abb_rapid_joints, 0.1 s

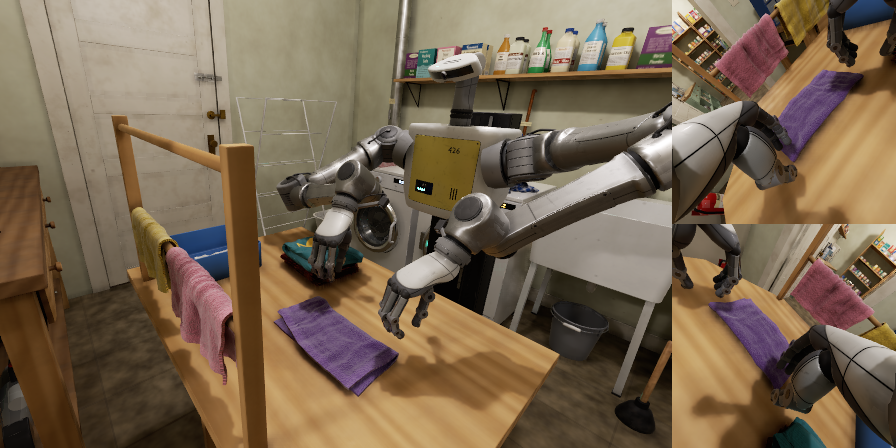R joints 59 31 -62 124 33 -95 72, 568 18 884, 1 0 -100, 95 31 1, 32, tips 15 26 134, 25 75 136, 7 75 135, -11 75 131. L joints 99 77 -126 129 27 -33 89, 579 237 874, 2 -1 -100, -92 38 -2, 32, tips 15 -26 134, 25 -74 135, 6 -75 135, -12 -75 131. Torso joints 636. Base. Camera 1026 521 1252, -63 -69 -34, -75 66 4
T_ROB_R: MoveAbsJ [58.7,30.8,-61.8,124.1,33.2,-95.2,71.9], vmax, fine, tool0;
T_ROB_R: g_MoveTo 32.1;
T_ROB_R: Set_thumb [14.6,26.3,134.0];
T_ROB_R: Set_index [24.8,74.6,135.5];
T_ROB_R: Set_middle [6.6,74.6,135.1];
T_ROB_R: Set_ring [-11.1,75.1,131.3];
T_ROB_L: MoveAbsJ [99.1,76.6,-126.0,129.5,27.3,-33.2,88.5], vmax, fine, tool0;
T_ROB_L: g_MoveTo 32.1;
T_ROB_L: Set_thumb [14.6,-26.3,133.7];
T_ROB_L: Set_index [25.0,-74.4,135.2];
T_ROB_L: Set_middle [6.3,-75.0,135.0];
T_ROB_L: Set_ring [-11.7,-75.4,131.1];
Set_torso [636.2];
Set_base [0.0,0.0,0.0];

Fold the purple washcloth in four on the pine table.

T_ROB_R: MoveAbsJ [60.2,32.4,-59.7,124.6,37.7,-93.0,67.4], vmax, fine, tool0;
T_ROB_R: Set_thumb [14.7,25.8,134.2];
T_ROB_R: Set_index [24.7,74.9,135.3];
T_ROB_R: Set_middle [6.3,74.9,135.1];
T_ROB_R: Set_ring [-11.1,75.1,131.2];
T_ROB_L: MoveAbsJ [102.1,77.9,-127.0,128.2,35.2,-27.2,76.9], vmax, fine, tool0;
T_ROB_L: g_MoveTo 32.4;
T_ROB_L: Set_thumb [14.8,-25.9,134.0];
T_ROB_L: Set_middle [6.3,-74.5,135.0];
T_ROB_L: Set_ring [-11.7,-75.1,131.0];
Set_torso [635.3];
Set_base [0.1,0.0,0.0];
